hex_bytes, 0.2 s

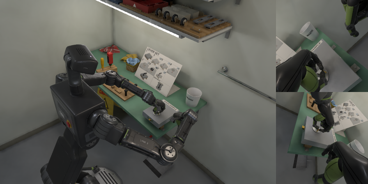R 292 1026 930, 0 100 1, -25 -1 97, 40, tips 15 9 125, 15 85 125, 6 44 74, -10 40 66, -21 39 59. L 192 1056 1073, 0 100 6, -84 3 -54, 0, tips 18 -35 107, 19 -54 108, 6 -44 67, -10 -42 59, -22 -40 54. Base. Camera 1147, 2 63 78, 100 -4 0

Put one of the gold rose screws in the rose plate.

80080080080080080093B8008008008008008008008008008008008008008008008057FF808800800800FFF800800800800800800800800800800800800800800800800800800
